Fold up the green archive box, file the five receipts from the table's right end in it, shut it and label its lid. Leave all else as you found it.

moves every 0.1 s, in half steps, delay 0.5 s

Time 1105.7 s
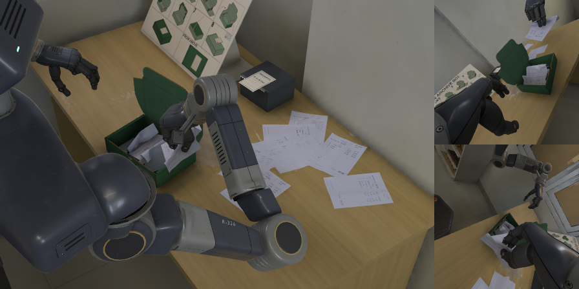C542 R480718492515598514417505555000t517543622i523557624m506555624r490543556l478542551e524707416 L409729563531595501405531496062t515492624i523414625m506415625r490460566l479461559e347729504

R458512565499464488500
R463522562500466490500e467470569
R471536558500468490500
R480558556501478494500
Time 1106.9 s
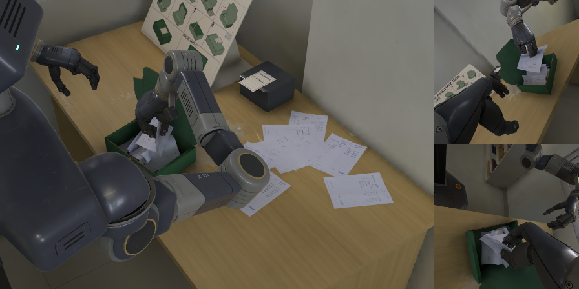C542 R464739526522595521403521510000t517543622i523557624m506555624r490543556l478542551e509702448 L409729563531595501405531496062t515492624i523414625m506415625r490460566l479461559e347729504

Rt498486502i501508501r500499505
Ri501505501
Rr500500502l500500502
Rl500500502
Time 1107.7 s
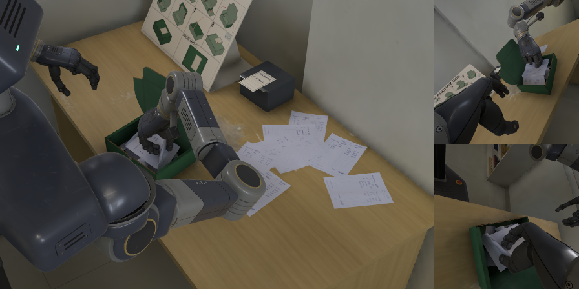C542 R464749526522595521403521510020t514530624i524564625m507564625r490541563l479539558e508705446 L409729563531595501405531496062t515492624i523414625m506415625r490460566l479461559e347729504

Rt500498500i500502500m500503500
hold
hold
hold
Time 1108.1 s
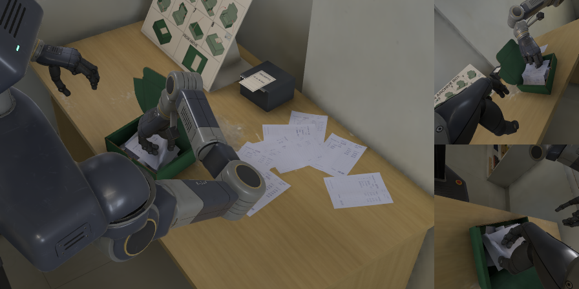C542 R464749526522595521403521510026t515527624i524567626m507567625r490541566l478539560e508705446 L409729563531595501405531496062t515492624i523414625m506415625r490460566l479461559e347729504

Rt500497500i500503500m500502500
R499492496
R497484495t500497500i500503500m500503500
R494470491
R493458489t500498500i500502500
R495444487
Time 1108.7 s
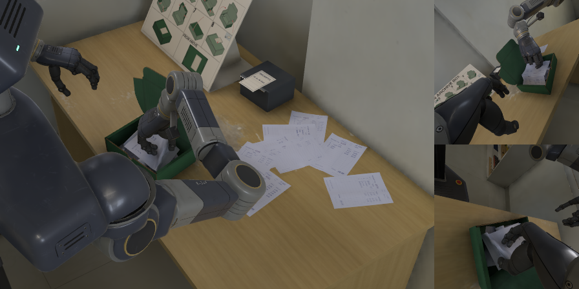C542 R464749526522595521403521510030t515525624i524569626m507570625r490541566l479539560e508705446 L409729563531595501405531496062t515492624i523414625m506415625r490460566l479461559e347729504

R499434478500502500500t500498500i500502500m500502500
R516432453500514502500t500498500e533482474
R533438433503528503500e549494445
R543458428505542505500
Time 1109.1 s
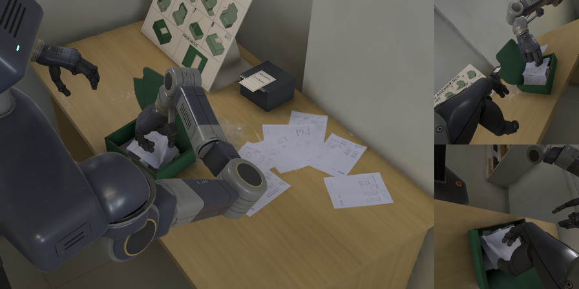C542 R463743525522595521403521510036t515522624i524572626m507573625r490541566l479539560e509703447 L409729563531595501405531496062t515492624i523414625m506415625r490460566l479461559e347729504

R546478434506552507500
R550490441504554507500
R555496444504554507500
R561498453505556505500
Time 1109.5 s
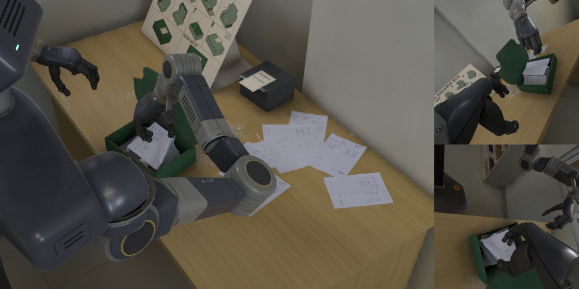C542 R467729516523595520404519521040t515520624i524574626m507574625r490541566l479539560e516700441 L409729563532595501405532496062t515492624i523414625m506415625r490460566l479461559e347729504

R567498464505556505500
R575500476504554507500e505516443
R577500488506554507500
R580500500505554505500
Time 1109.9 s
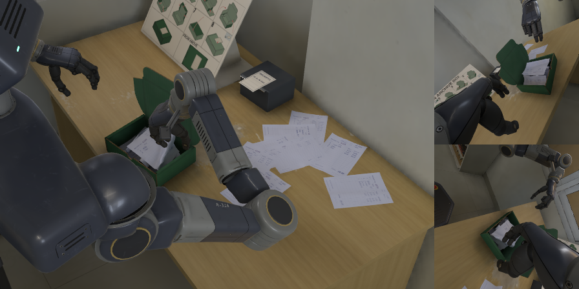C542 R478726502525596514419513558040t515519624i524574626m507575625r490541566l479539560e522707423 L409729563532595501405532496062t515492624i523414625m506415625r490460566l479461559e347729504

R579500506505554505500
R578500510506554507500
R577500513506554507500
R579500512505556505500
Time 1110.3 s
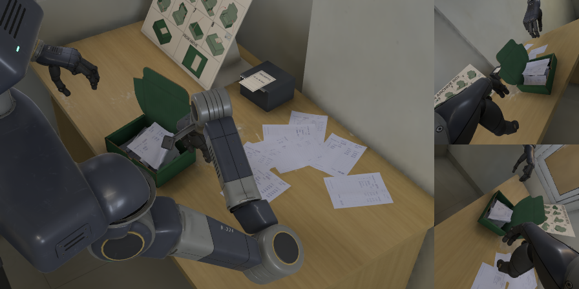C542 R494726497525597507450506586040t515519624i524574626m507575625r490541566l479539560e523712410 L409729563531595501405531496062t515492624i523414625m506415625r490460566l479461559e347729504

R578500510505556505500e503494505
R578500510507554504500
R578498510507554504500
R577498511505554505500
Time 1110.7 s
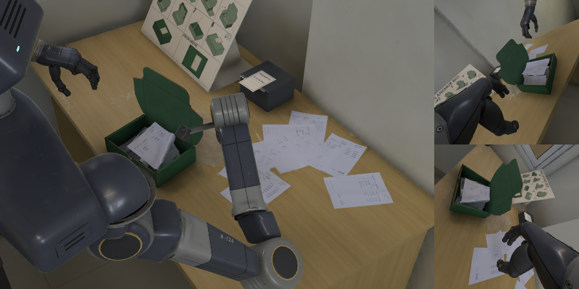C542 R512726499521598502490501599040t515519624i524574626m507575625r490541566l479539560e522714407 L409729563531595501405531496062t515492624i523414625m506415625r490460566l479461559e347729504

R578500510505554505500
R578502510505554505500
R578506508507556504500e504484526
R577510504507556504500
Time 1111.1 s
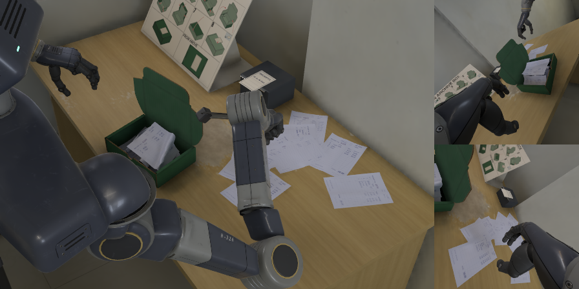C542 R529727502516599498532497595040t515519624i524574626m507575625r490541566l479539560e522713409 L409729563531595501405531496062t515492624i523414625m506415625r490460566l479461559e347729504

R578514498505554505500
R577520494505554505500
R574526493507554504500
R571530489507554504500
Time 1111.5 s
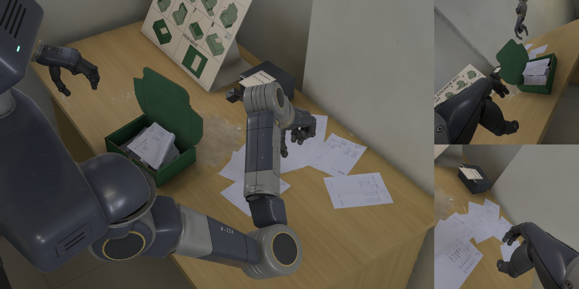C542 R547728504510599496568496573040t515519624i524574626m507575625r490541566l479539560e523710415 L409729563531595501405531496062t515492624i523414625m506415625r490460566l479461559e347729504

R569534486505552505500
R562534485503534503500
R554532485502514501500e503488505
R533518490
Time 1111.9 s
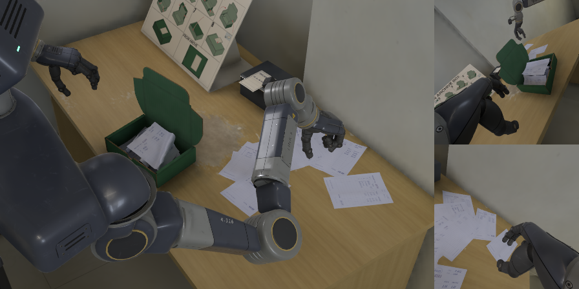C542 R564732504504600498592497538040t515519624i524574626m507575625r490541566l479539560e522708421 L409729563531595501405531496062t515492624i523414625m506415625r490460566l479461559e347729504

hold
hold
hold
R499500496
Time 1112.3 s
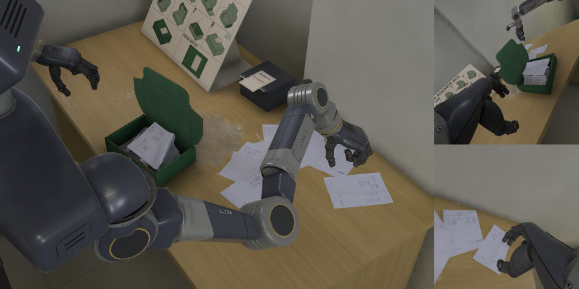C542 R577740501500600500599500513040t515519624i524574626m507575625r490541566l479539560e522705426 L409729563531595501405531496062t515492624i523414625m506415625r490460566l479461559e347729504

hold
R501510498t500498500i500502500m500502500 L510498489502506501500t500494500i500505500m500505500
R502530500 L528500479509514504500e500496508
R502558500 L549500466516524508500i500505500m500505500
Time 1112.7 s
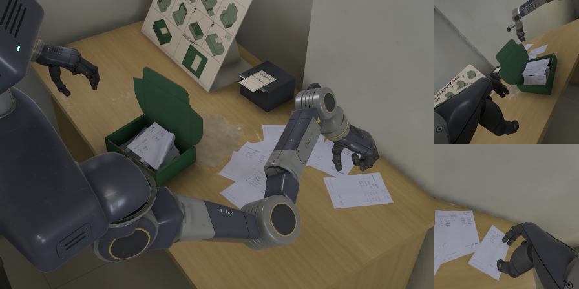C542 R579740501500600500599500513040t515519624i524574626m507575625r490541566l479539560e522705426 L409729563531595501405531496062t515492624i523414625m506415625r490460566l479461559e347729504

R504584499 L571500452521534509500i500501500m500501500
R504580499 L583500443525540511500t500494500i500503500m500503500r500500498l500499499
R501548498 L585502441527542512500t500498500i500501500m500501500r500500499l500499500
R500520498 L583502441527542512500t500493499i500504500m500504499r500500498l500500499e524484542
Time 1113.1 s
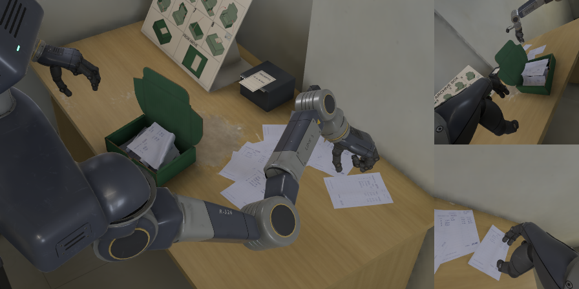C542 R579744501500600500599500513043t515518624i524576626m507576625r490541566l479539560e521706425 L412729561530595502405530502055t515488624i523418625m506418625r490460566l479461559e347729504

R498510499 L583500441525542511500t500502500i500501500m500501500r500500501l500500501e528478549
R497508497 L586506445523538509500m500499500e539478550
L588514448521534509500m500499500
Rt501502500i499498500m499499500 L585532461516526507500m500499500
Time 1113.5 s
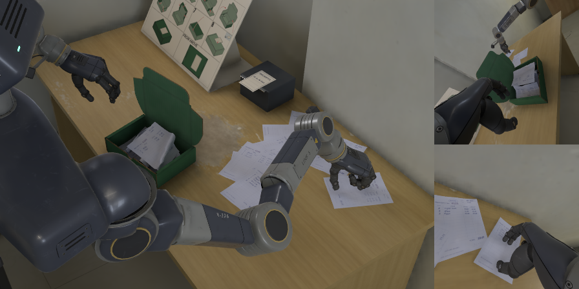C542 R580759501500600500599500513044t515518624i524576626m507577625r490541566l479539560e518711426 L429730550524596512408518534047t515483624i523421625m506421625r490460565l478461559e352728510

Rt501508499i499495499m499496499r500500499l500500498 L581558479
Rt501514498i499493499m500494499r500500497l501500497 L560566492502502500500
Rt501515498i500493499m500494499 L526554498
Rt501512498i500494499m500495499r500500497l501501497 L504540501
